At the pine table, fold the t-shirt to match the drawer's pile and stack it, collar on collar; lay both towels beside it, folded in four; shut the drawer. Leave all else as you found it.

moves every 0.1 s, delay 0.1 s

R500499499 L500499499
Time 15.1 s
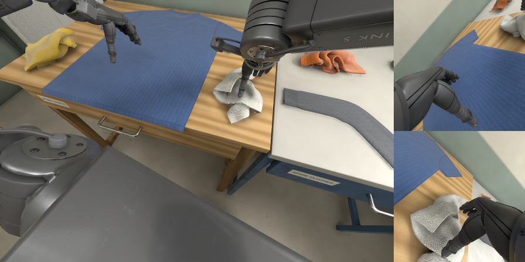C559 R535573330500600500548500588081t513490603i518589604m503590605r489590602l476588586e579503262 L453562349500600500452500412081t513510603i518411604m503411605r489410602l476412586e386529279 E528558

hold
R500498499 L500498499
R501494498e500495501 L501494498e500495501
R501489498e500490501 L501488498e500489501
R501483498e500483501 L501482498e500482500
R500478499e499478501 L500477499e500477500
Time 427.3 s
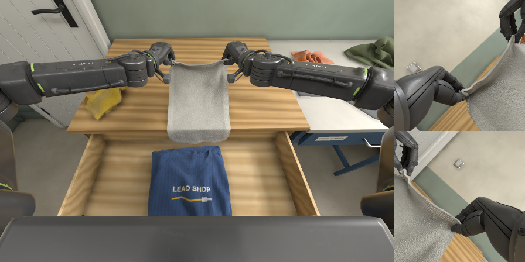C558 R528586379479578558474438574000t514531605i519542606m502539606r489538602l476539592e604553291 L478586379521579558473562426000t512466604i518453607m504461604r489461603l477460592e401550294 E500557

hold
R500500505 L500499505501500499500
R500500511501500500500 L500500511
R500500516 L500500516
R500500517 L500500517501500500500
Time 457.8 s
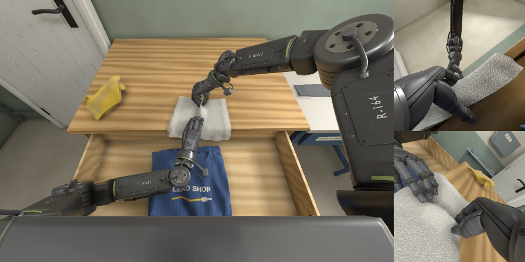C558 R505621357500600500400500504005t513528606i518545606m504546605r489539602l477540592e568540308 L504628329523552582486586450081t513507604i518414605m503414605r489413602l477417589e417616263 E500557

L500478498
L500479499
L500480501e498496507
L500481501e499496508
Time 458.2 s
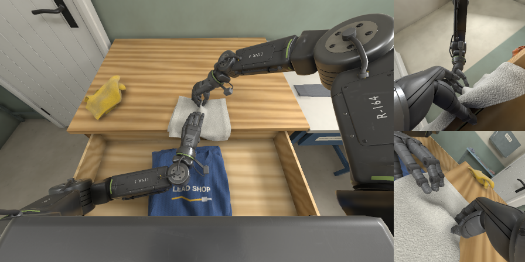C558 R505621357500600500400500504005t513528606i518545606m504546605r489539602l477540592e568540308 L504621329523552582486585450081t513508604i518414605m503414605r489413602l477417589e416615264 E500557

L500486500e499497506
Le500498503
L500497499
hold
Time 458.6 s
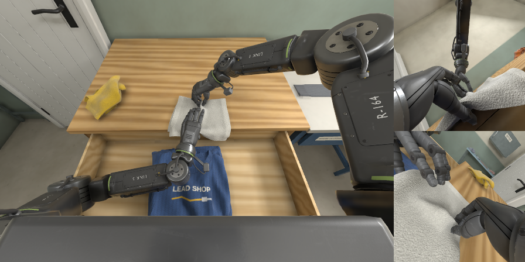C558 R505621357500600500400500504005t513528606i518545606m504546605r489539602l477540592e568540308 L504617329523552582486585450081t513508604i518414605m503414605r489413602l477417589e416614266 E500557

hold
L500500499t500496500i500501500m500502500r500503500l500503502
Lt500494500i500503500m500505500r500505500l500505502
L500501498t500494500i500503500r500505500
Lt500495500i500504500m500505500r500505500
L499501498t500494500i500504500m500505500r500505500l500506501
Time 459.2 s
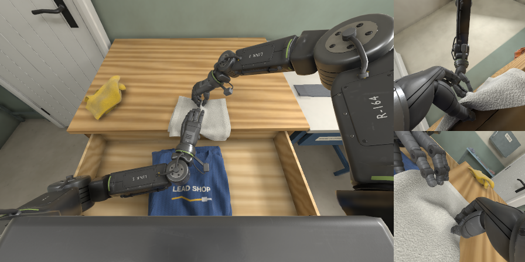C558 R505621357500600500400500504005t513528606i518545606m504546605r489539602l477540592e568540308 L503617329523552582486586450072t513502604i518417606m503418605r489418602l477422590e416614266 E500557

L499501498t500494500i500504500m500505500r500506500l500508501
L499501498t500494500i500504500m500505500r500506500l500507501
L500501498t500494500i500504500m500505500r500505500l500506500
L500501498t500495500i500504500m500505500r500505500l500505500
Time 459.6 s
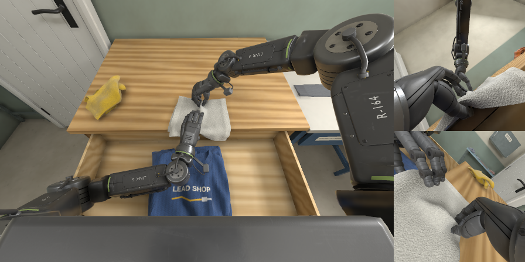C558 R505621357500600500400500504005t513528606i518545606m504546605r489539602l477540592e568540308 L503618329523552582486586450060t513496604i518422606m504424605r489424602l477430592e415614265 E500557

L500501498t500495500i500504500m500505500r500505500l500505500
L500501498t500495500i500504500m500505500r500505500l500505500
L500501498t500495500i500504500m500505500r500505500l500505500
L500501498i500504500m500505500r500505500l500505500
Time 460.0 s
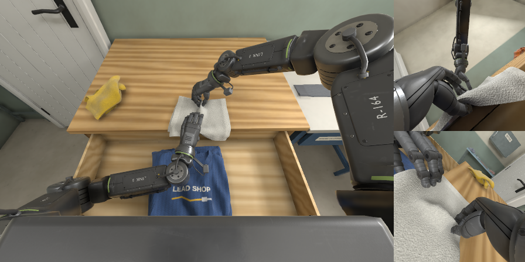C558 R505621357500600500400500504005t513528606i518545606m504546605r489539602l477540592e568540308 L503618329523552582486586450048t513490604i518427606m504430605r489430602l477436592e415614265 E500557

L499501498t500496500i500504500m500505500r500505500l500505500
L499501498t500496500i500504500m500505500r500505500l500505500
L499501498t500496500i500505500m500505500r500505500l500505500
L500501498t500496500i500505500m500505500r500505500l500505500
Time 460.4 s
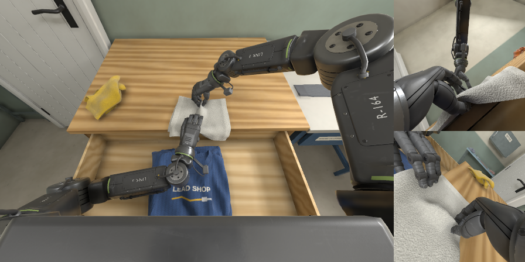C558 R505621357500600500400500504005t513528606i518545606m504546605r489539602l477540592e568540308 L503619328523552582486586450038t513485604i518432606m504436605r489436602l477442592e415614264 E500557

L500501499t500496500i500505500m500505500r500505500l500505500
L500501499t500496500i500506500m500505500r500505500l500505500
L500501498t500496500i500506500m500505500r500505500l500505500
L500501498t500496500i500506500m500505500r500505500l500505500
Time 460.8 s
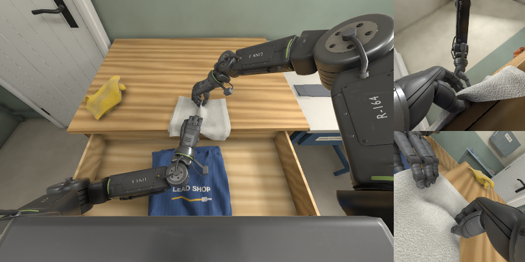C558 R505621357500600500400500504005t513528606i518545606m504546605r489539602l477540592e568540308 L503619328523552582486586450028t513481604i518438606m504442605r489443602l477448592e415614264 E500557

L499501498t500496500i500506500m500505500r500505500l500505500
L499502498t499495500i500506500m500506500r500505500l500505500
Lt499495500i500506500m500506500r500505500l500505500
L500501498t500495500i500507500m500506500r500505500l500505500
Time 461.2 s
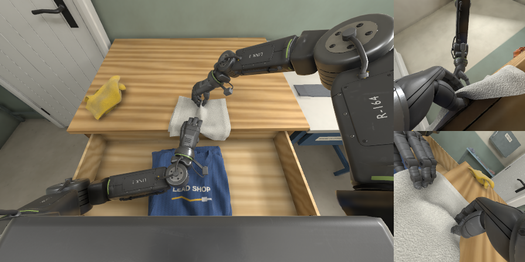C558 R505621357500600500400500504005t513528606i518545606m504546605r489539602l477540592e568540308 L503620328523552582486586450016t513476605i518446606m504449606r489449602l477454592e415614264 E500557

L500501498t500495500i500507500m500506500r500505500l500504500
L500501498t500495500i500507500m500506500r500505500
L500501498t500494500i500507499m500506499r500505500
Lt500493499i500508498m500507499r500505500
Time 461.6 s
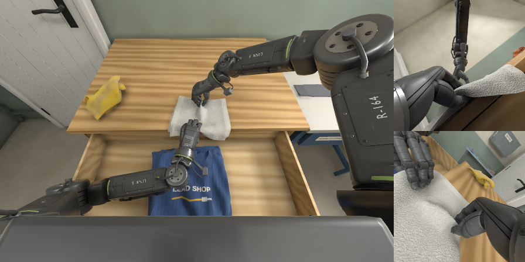C558 R505621357500600500400500504005t513528606i518545606m504546605r489539602l477540592e568540308 L503620327523552582486586450005t512472605i518453606m504455606r489455602l477460592e415614263 E500557

Lt501495499i500505499m500503499r500506500
L500500499t501490497i499507498m500504498
Lt501484495i499509497m500505497
Lt502482495i499509497m500506497
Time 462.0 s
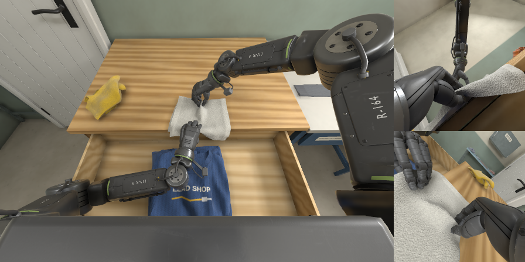C558 R505621357500600500400500504005t513528606i518545606m504546605r489539602l477540592e568540308 L503621327523552582486586450004t512473606i518456606m503457607r489461603l477460592e415614263 E500557

hold
hold
Lt502482494i498509496
Lm501507497
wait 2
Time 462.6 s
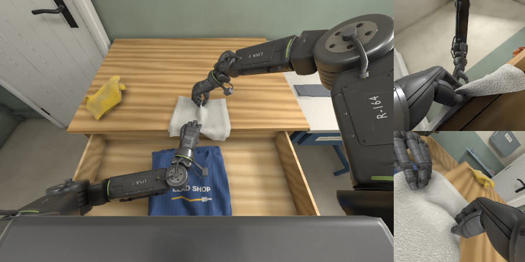C558 R505621357500600500400500504005t513528606i518545606m504546605r489539602l477540592e568540308 L503621327523552582486586450002t512471606i517455606m502457607r489461603l477460592e415614263 E500557

R500498499e502504500 L500495499
R500496500e503505500 L500490498
R500494500e505504499 L500486498
R500493501 L500484497
R500493501 L500484497
